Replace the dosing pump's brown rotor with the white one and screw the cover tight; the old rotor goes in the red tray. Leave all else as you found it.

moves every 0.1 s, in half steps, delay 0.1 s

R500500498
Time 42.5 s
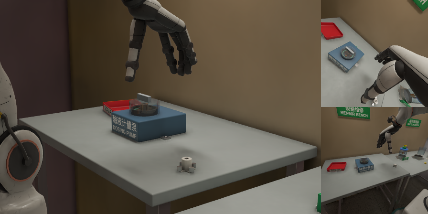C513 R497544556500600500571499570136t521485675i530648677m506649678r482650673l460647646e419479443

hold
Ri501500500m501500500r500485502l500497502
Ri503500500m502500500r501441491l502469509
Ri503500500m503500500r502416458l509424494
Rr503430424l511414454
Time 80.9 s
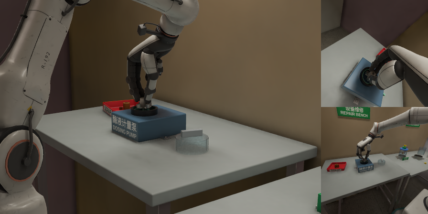C513 R488569600500600500438500579013t521548675i534580677m509583677r486561579l469559572e454490494

hold
hold
hold
R498526498498500498500
R498536498496500498500
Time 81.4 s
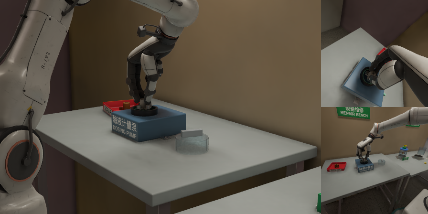C513 R488570600500600501439499579012t521548675i535580677m509583677r486561579l469559572e454489494

R498542498494500497500t504535486m498482492
R498544500
R498542500496500498500
R498540500496500498500
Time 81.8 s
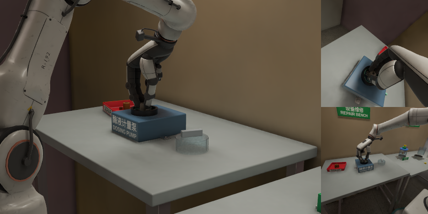C513 R488574600502600499439502579011t521548675i534579676m508582676r486561579l469559572e454490495

R498544500494500497500
R498546500
hold
R500546498
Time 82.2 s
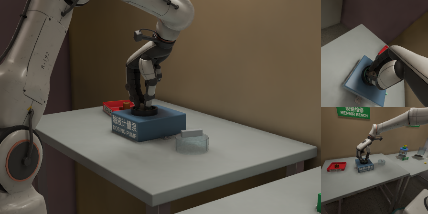C513 R488574600504600498439504579011t521547675i534578676m507581676r486561579l469559572e454490495

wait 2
R500532498498498502500
R502516496500498504500
R502504496501500506500
R500496496502500504500
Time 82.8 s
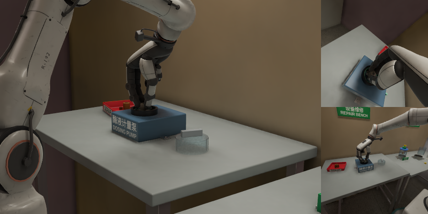C513 R488574600502600499439502579012t521547675i534578676m507582676r486561579l469559572e454490495

R500494496502500502500
hold
Rt504532487i496486494m500484492
R498496498t504533487
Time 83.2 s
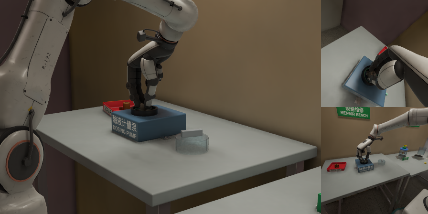C513 R488573600500600500439501579012t521548675i534579677m507582677r486561579l469559572e454490494

Rt503527490i497488495m500487494
R498498498t501509497i499496498m500495498
R498500498t500499500i501500500m500501500
Rt500499500i500501500
Rt500499500i500502500m500502500
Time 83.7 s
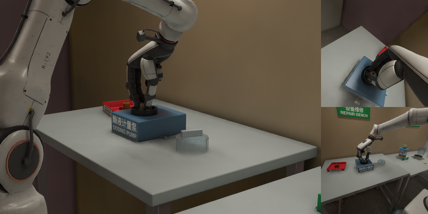C513 R488573600500600500439501579015t521546676i535580677m507583677r486561579l469559572e454490494

Rt500499500i500503500m500502500
R500498498t500495500i500508500m500506500r500499502l500499502
R500490498t500488501i500515501m501514501
R502478496t500484501i500518501m501518501r500497509l501497507
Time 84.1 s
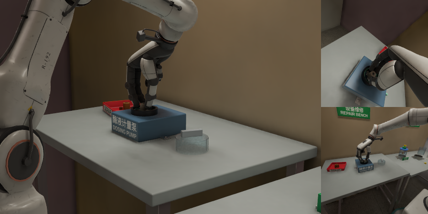C513 R488573600500600500439501579029t521540676i535589677m507591677r486560581l469558574e454490494

R509462487t500483501i499519501m501518501r500498506l501498504
R520452474t500483500i499518500m501517500r500496506l501498508
R539460449500498500500t500483500i499518500m501517500r500498505
R557478427500496500500t500483500i500518500m501517500l501499505
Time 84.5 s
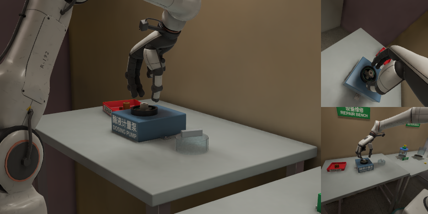C513 R492564595501600500438501579074t521518677i534614678m509614678r486556589l469556582e454488490

R566490416500496502500t500482500i500517500m500517500
R566496416498496502500t500482500i500517500m500517500r500501502
R566502416498494500500t500482500i500517500m500517500r500501502l500500501
R566506416498494500500t500486499i500511501m500515500
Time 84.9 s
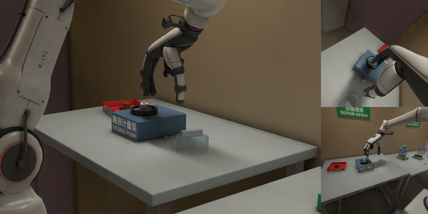C513 R505563579500600501436500577115t521498677i534634678m509634678r486556592l470555584e456487486

R566520418
R561534423498496500500i500504499
R546548440498496500500i500503499
R528552460496496500500
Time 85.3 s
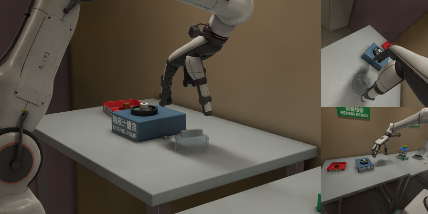C513 R519570562500600502434499575136t521487676i534645678m509646678r486557593l470555585e462488481

R514546479496496500500
R505530490
R500514496
hold
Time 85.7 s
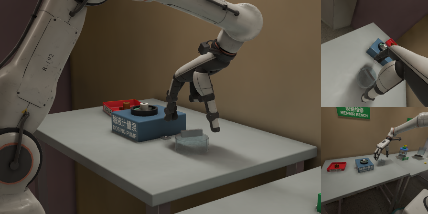C513 R521577559500600500432500574136t521487676i534646678m509646678r486557593l470555585e465489482

hold
hold
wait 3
R498500500
hold
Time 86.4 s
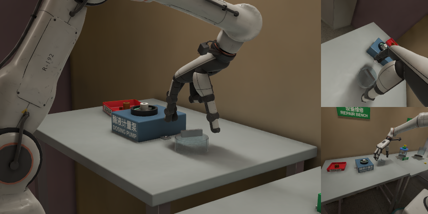C513 R521577559500600500432500574136t521487676i534646678m509646678r486557593l470555585e465489482

hold
hold
R498510498t500508501i500494500m500495500
R498524496t500513501i500489500m500489500
R498536496t500513500i500489500m500488500
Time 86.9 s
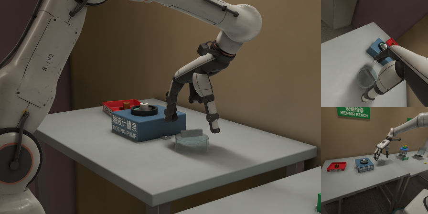C513 R521579559500600500432501574129t521492677i534641678m509643678r486557593l470555585e465489482

R498540498t500510500i500489500m500488500
R498534500t500510500i500488500m500488500
R498526498t500512500i500489500m500488500
R498512498502500500500t500511500i500489500m500488500
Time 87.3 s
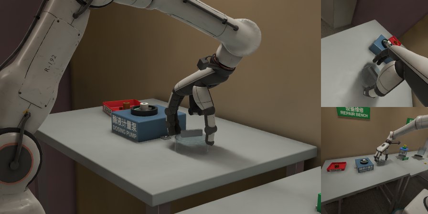C513 R521587559500600499432500574098t521507677i534626678m509626678r486557593l470555585e467491483

Rt500509500i500489500m500488500
Rt500502500i500489500m500494500
Rt501513500i499497500m500495499r500501499l501501498
Rt502531496i499492499m500489497r500500496l501501496
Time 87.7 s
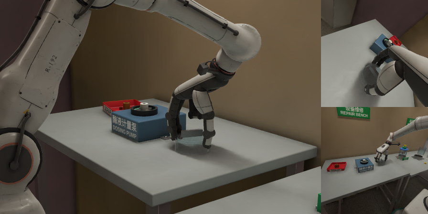C513 R521588559500600500432500574084t521511677i534616678m509617678r486557593l470555585e467491483

Rt503545493i498486498m500483496
Rt502541493i498482498r499500496l501501496
Rt502542492i498477497m499476495r499500496l501501496
Rr500501496
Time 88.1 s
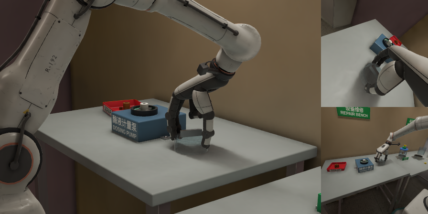C513 R521588559500600500432500574081t521516677i534618678m509619678r486557588l470557580e467491483

Rr500501496l500501497
R500496498m500477495r500501496l500501497
R500486498
R498472500r500501497l500501497
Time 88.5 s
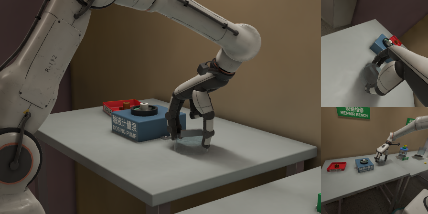C513 R521588559500600500432500574081t521516677i534617678m508618678r486558583l470558576e467490483

R496448504500496500500
R491426509500492500500r499502498l500501498
R480412524500486500500
R466410541500480500500
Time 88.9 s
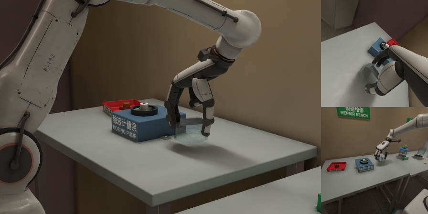C513 R520576561500600501429500571081t521516677i534617678m509618678r486559581l469559573e464489483

R450428562498476500500r500502499
R439452575498476502500
R430474586500474502500
R430488586500476500500
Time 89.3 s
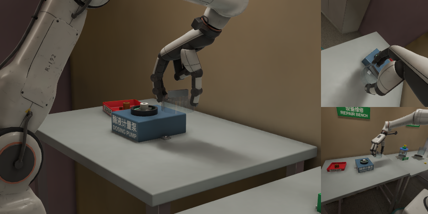C513 R509562575500600500418500557081t521516677i534617678m509618678r486561580l469559573e464492492

R428496586500476500500
R428500584502478502500
R439512575502482502500
R453520558502488500500
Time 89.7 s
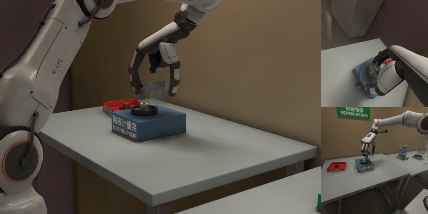C513 R494562594500600499409501542081t521516677i534617678m509618678r486561580l469559573e463499504

R471526532
R489524509
R500514498504500502500
hold
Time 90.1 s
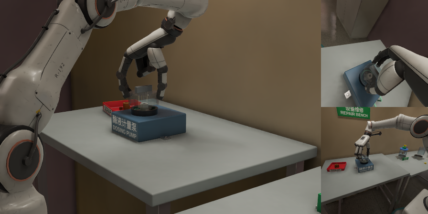C513 R488567600501600499408501538081t521516677i534617678m509618678r486561580l469559573e463501507

hold
hold
hold
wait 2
R502496496
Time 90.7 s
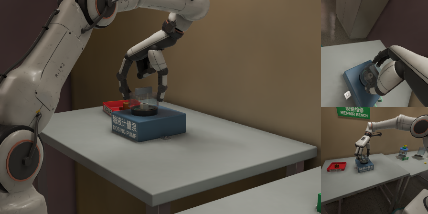C513 R488568600500600500408500538081t521516677i534617678m509618678r486561580l469559573e463501507

hold
hold
hold
R498500498
R498504498
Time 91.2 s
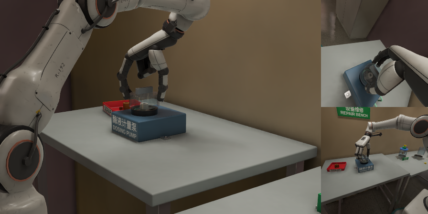C513 R489568600500600500408500538081t521516677i534617678m509618678r486561580l469559573e463501507

R498508498
R498508498
R498510498
R500512496
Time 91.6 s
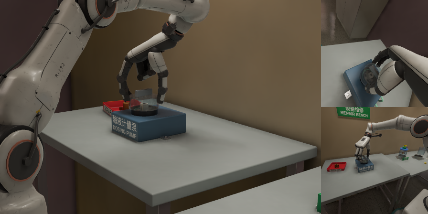C513 R488569600500600500408500538081t521516677i534617678m509618678r486561580l469559573e463501507

R500516496500506500500
R500520498500514500500
R500520498500526502500
R500506498502536502500
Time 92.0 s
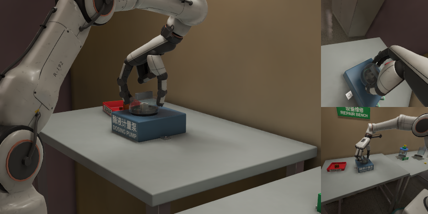C513 R488571600500600500412500548081t521515677i534616678m509617677r486561580l469559573e461499504

R500504496502540500500
R500504496500540500500
R500504496500526500500
hold
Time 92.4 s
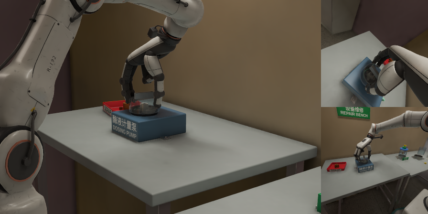C513 R488571600500600499427500569081t520515677i534616678m509618677r486561580l469559573e457493498

hold
R500500496502506500500t503533495i498485499m500483497
R500498496502512500500t501511500i499495500m500494500
R500498498500510500500t500499500i500501500m500501500
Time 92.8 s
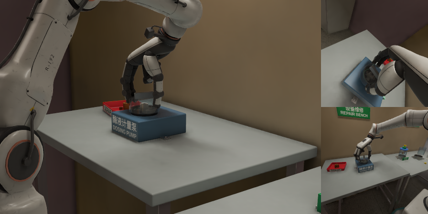C513 R488571600500600500430500571081t520515677i534617678m509618678r486561580l469559573e457492497

Rt500499500i500501500
Rt500499500i500502500m500502500
R500498496t500499500i500502500m500502500
Rt500494500i500505500m500505500r500499502l500499502
Rt501490500i500510500m500511500r500500505l500500504
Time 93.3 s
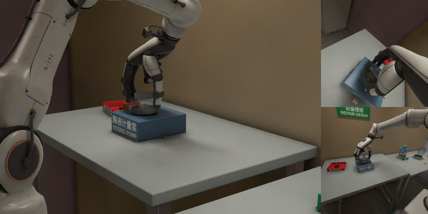C513 R488571600500600500432500573088t520511677i534620678m509621678r486561580l469559573e456491496

R500492498t501487500i500514500m500515500r500499506l501497507
R500476498t501486500i500516500m500516500r500495506l501499504
R498462504m500510500r500496506l501497505
R480468518m500504500r500499506l501498504
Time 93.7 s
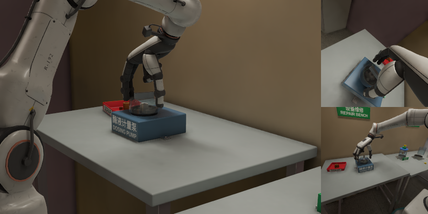C513 R488568600500600500432500573122t521495677i534637678m509639678r486557587l469557579e456491496

R461486529r500501505l501498504
R442496521500496500500r500500503l501500503
R433498510502494500500r500500502
R429496510502494500500
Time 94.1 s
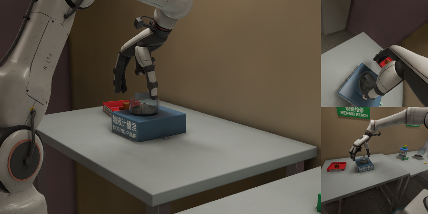C513 R481565605500600499431500572126t521493677i534640678m509640678r486557593l470555583e454491497

R438498523502494500500
R458500546500494500500
R484500563500492500500
R521500560502492502500t500504501
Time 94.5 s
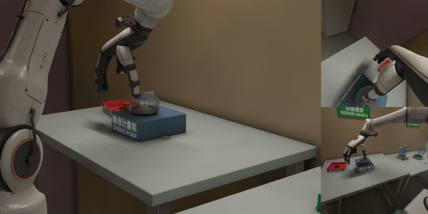C513 R468565612501600499427501569130t522489676i534640678m509640678r486557594l470555584e451494503

R551500541502494502500t499505501
R568500502502494500500t496504500
R565500466502492500500t495501500
R540498437502492500500t496497499
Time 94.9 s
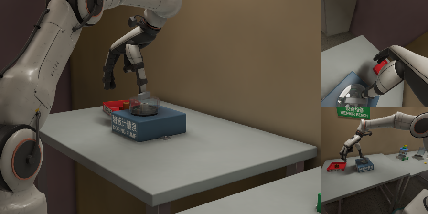C513 R478566618500600499424500565120t523499678i534640678m509640678r486557594l470555584e458501510

R509498422500494500500t498494499
R468496429500494500500t501494499
R440498452500494498500t503492499
R426500493498494500500t504495499
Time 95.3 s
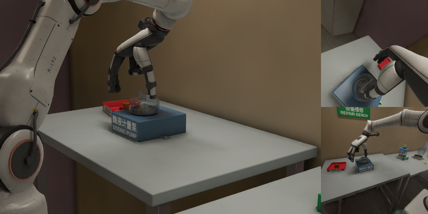C513 R477566605500600501421499561125t516494676i534640678m509640678r486557594l470555584e453491499

R433500528496494500500t506498500
R463500555498494500500t506502501
R496498564500494502500t504505501
R536498551500494502500t501508502
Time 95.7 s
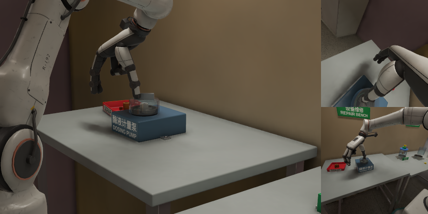C513 R466566612501600500418501557134t524486675i534640678m509640678r486557594l470555584e452496506

R560500527502492500500t497509501
R569500488502492500500t494504501
R560500453502492500500t495501500
R529500428502492500500t495495499
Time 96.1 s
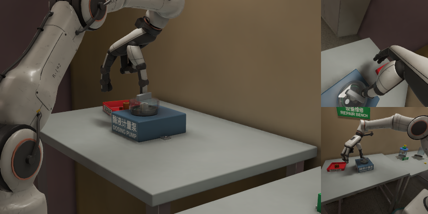C513 R477566615500600499415500553120t523500678i534640678m509640678r486557594l470555584e459502511

R491498423500494500500t498494499
R453498438500494500500t501492499
R431498468498494500500t504493499
R429498508498494500500t506497500
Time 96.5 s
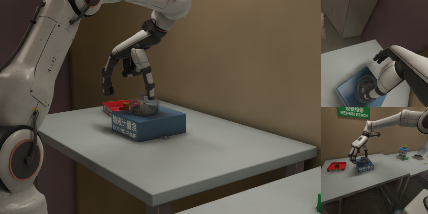C513 R473567602500600501412499548127t516492676i534640678m509640678r486557594l470555584e453493500

R446500541498494500500t506501500
R479500560498494502500t505504501
R512500563500494502500t502507501
R548498542502494502500t498507502
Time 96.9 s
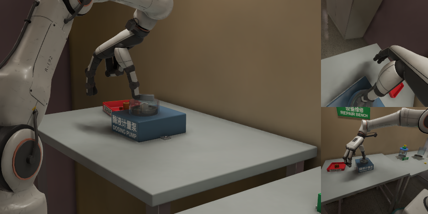C513 R465567611500600499410500544131t527488676i534640678m509640678r486557594l470555584e454500510

R567500514502492500500t494504501
R566500482502492500500t494501500
R549496468502494498500t495497499
R528478482t497495499
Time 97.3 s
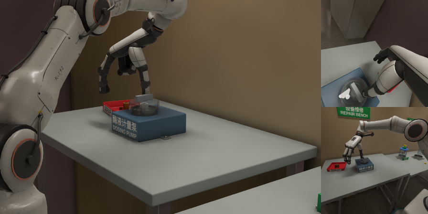C513 R475567614500600500408500540121t522498678i534640678m509640678r486557594l470555584e460506515

R514468499500498500500t499494499
R514474479t501494499
R523490450t502498500
R540506437t502500500
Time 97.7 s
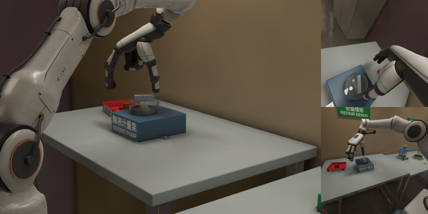C513 R481563609500600500407500538127t519492676i534640678m509640678r486557594l470555584e461503511

R549518444
R533516467
hold
hold
